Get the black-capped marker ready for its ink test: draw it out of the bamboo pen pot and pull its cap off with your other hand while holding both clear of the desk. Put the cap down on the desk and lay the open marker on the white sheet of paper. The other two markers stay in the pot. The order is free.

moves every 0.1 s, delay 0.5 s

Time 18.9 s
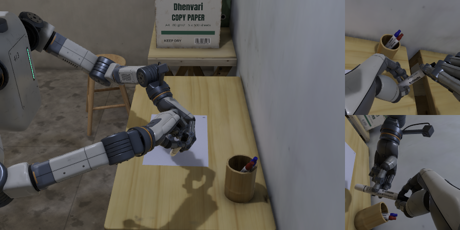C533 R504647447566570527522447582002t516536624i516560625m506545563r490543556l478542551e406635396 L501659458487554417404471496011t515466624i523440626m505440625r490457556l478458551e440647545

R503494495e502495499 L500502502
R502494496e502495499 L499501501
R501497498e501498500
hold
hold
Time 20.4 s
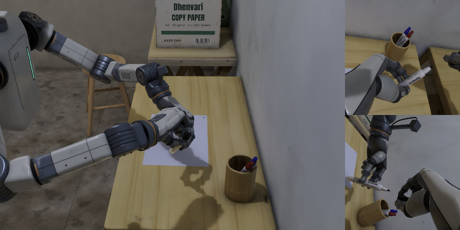C533 R504645445559577525529451582002t516536624i516560625m506545563r490543556l478542551e408631395 L500664467488564424404472491011t514466624i524440626m506440625r490457556l478458551e439648550

R490529514497501516500i502486495 L503514535517500497500
R490530515497501516500e512501508 L503514535517500498500
R490530515497501516500 L502514535517500498500t502484495
R490529514497501516500 L502514534517500498500
R489530514497501516500 L503515534517500497500
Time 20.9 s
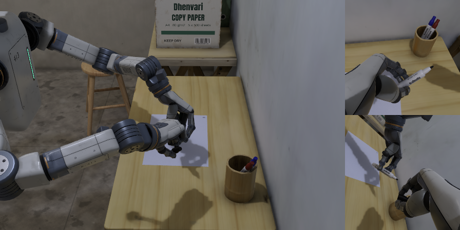C533 R497660451533592519543467584002t516535624i516560625m506545563r490543556l478542551e411630397 L502673488492585449403481483011t514467624i524441625m506440625r490457556l478458551e440645559

R490533513497501515500 L503518534517499497500
R491535512497500513500 L501521531515499498500
R494533509498500509500 L501526523511500499500
R497530505499500505500 L501528514507500499500
R499524502499500502500 L501524507504500499500
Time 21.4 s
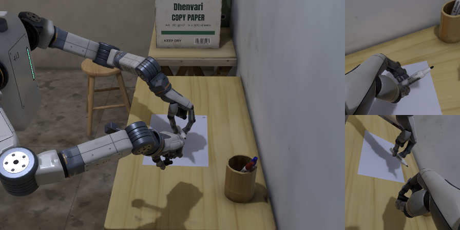C533 R490677459504599513551487585002t516536624i516561625m506545563r490543556l478542551e418632402 L503681508497598478403492479012t514467624i524441625m506440625r490457556l478458551e439642566

R499517500 L500518502
R500508499 L500509500
R500503500
hold
hold
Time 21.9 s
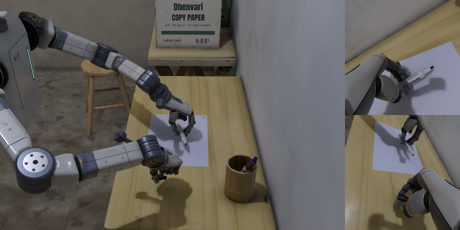C533 R486694464485598509553500585002t516536624i516561625m506545563r490543556l478542551e423638409 L504694522500600499403500478012t514467624i524441625m506440625r490457556l478458551e437644569

hold
R500502500 L500502500
R500504500 L500504500t503483495e502498500
R500505500 L500505500
R500504500 L500504500
R500500500 L500500500
hold
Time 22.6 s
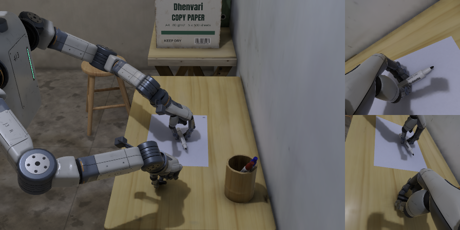C533 R486698464485599509553500585002t516536624i516561625m506545563r490543556l478542551e423640410 L504697522500600500402500478012t514467624i524441625m506440625r490457556l478458551e436646569

hold
hold
hold
hold
hold
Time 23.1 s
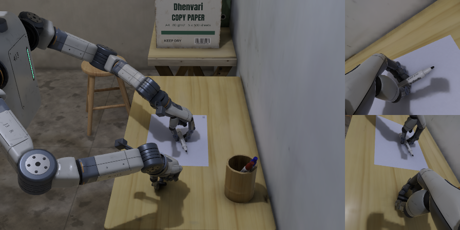C533 R486699464486599509553500585002t516536624i516561625m506545563r490543556l478542551e423641411 L504699522500600500402500478011t515467625i524441625m506440625r490457556l478458551e436646569

L500501500
L500502500
L500504500
L500500500
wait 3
Rt503514495
hold
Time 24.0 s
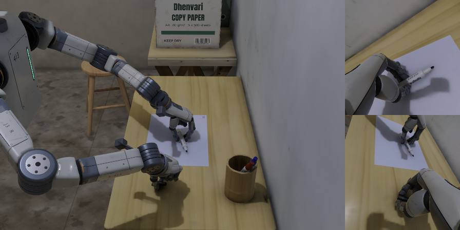C533 R486699464486599509553500585002t516536624i516561625m506545563r490543556l478542551e423641411 L504699522500600500402500478012t515467625i524441625m506440625r490457556l478458551e436646569

Rt502512496i501487496 Lt502483494
Rt500506498i500494498 Lt501487496i498505499m500504498r500500501l500500501
R500499500t499500500i500501500 L499499500t500499499i499496500m500496500r500501502l501501503
Rt499497500i500502500 Lt500510500i501489500m500489500r500504506l501502507
R500499500t500496500i501504500 L500499500t500513500i500487500m500488500r500502505l500502504
R500499500t499486500i500512500m500500502r500499502l500499501 Lt500513500i500489500m500490500r500501504
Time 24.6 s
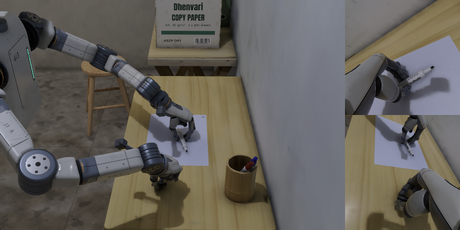C533 R486699464486599509553500585002t516536624i516560625m506545563r490543556l478542551e423641411 L504699522500600500402500478011t515467625i524441625m506440625r490457556l478458551e436646569

R500498500m500499507r500498506l501498506 L500499500t500507500i499495500m500496500r500500502l500500502
R500497500i499507500m500498508r500499504l500499504 L500497500t500502500i500499500r500500502
R500496500m500499507r500497504l500499503 L500496500r500500502
R500493500m500500505r500498504l501498503 L500492500r500500502l500500502
R500488500l501498503 L500488500r500500502
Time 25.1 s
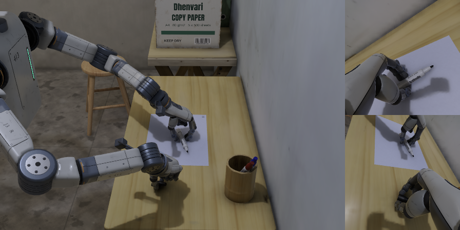C533 R486699464485599509553500585006t516533624i516563625m506545563r490543556l478542551e423641411 L504699522500600500402500478028t515473625i524431625m506431625r490460561l479460556e436646569

R498480500 L499480500r500500502
R496472500m500500501r500500502l500500501 L496471501
R493464500r500501502l500501501 L493464501
R490459501 L491459500
R490461501l501501501 L490462500
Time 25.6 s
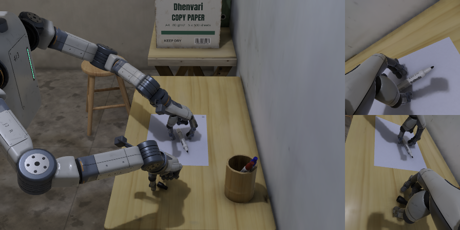C533 R486697464486599509553500585023t515520624i515573625m506543572r490540562l478539556e423640410 L504697522500600500402500478038t515480624i524426626m506427625r490460564l478460558e436645569

R491466500 L491466501e505485506
R494476500 L494476501
R497486500 L497485500
R498493500 L498493500
hold
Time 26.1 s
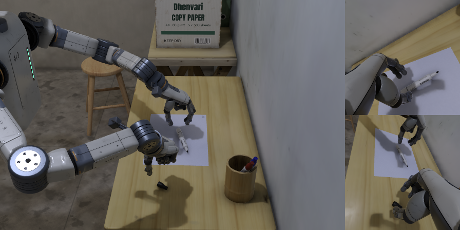C533 R483680464486599509553500585023t515520624i515573625m507543574r490540566l478539559e421634405 L501680522500600500403500478038t515480624i524426626m506427625r490460566l478460559e438640572

L500500500
hold
hold
hold
hold
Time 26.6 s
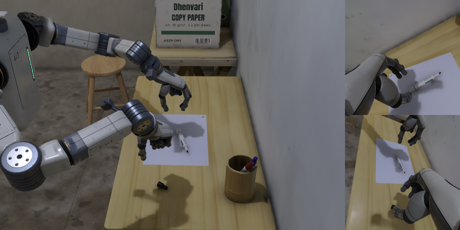C533 R480669464486599509553500585023t515520624i515573625m507543574r490540566l479539559e421630403 L498668522500600500403500478038t515480624i524426626m506427625r490460566l478460559e440635574

hold
hold
hold
hold
hold
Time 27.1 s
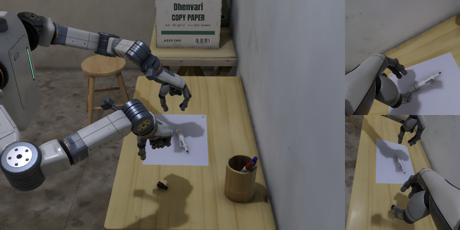C533 R480668464486599509553500585023t515520624i515573625m507543574r490540566l479539559e421630403 L498668522500600500403500478038t515480624i524426626m506427625r490460566l478460559e440635574

hold
hold
hold
hold
hold
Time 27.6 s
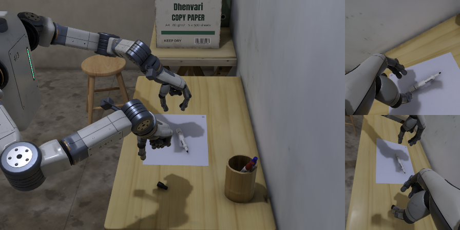C533 R480668464486599509553500585023t515520624i515573625m507543574r490540566l479539559e421630403 L498668522500600500403500478038t515480624i524426626m506427625r490460566l478460559e440635574

done
